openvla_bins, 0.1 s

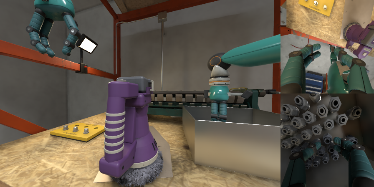R 296 119 360, 0 100 1, -64 1 -77, 33, tips 0 -25 146, 12 24 147, -12 24 147. L -225 -118 255, 0 100 1, 100 0 -1, 35, tips 0 26 146, 12 -25 146, -12 -25 146. Base. Camera 1104, 0 -100 -1

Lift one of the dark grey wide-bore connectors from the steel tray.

128 129 128 128 128 128 66 128 128 128 128 128 128 128 128 128 128 128 128 128 128 128 70 128 128 128 128 128 128 128 128 128 128 128 128
